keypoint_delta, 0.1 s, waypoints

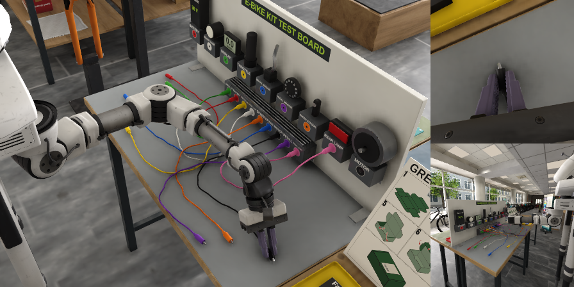R 138 1020 733, 19 86 -47, -92 -1 -38, 12. Base. Camera 1036, 0 67 75, 100 0 0

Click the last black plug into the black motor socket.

R500490500489500495511500505 B500500500
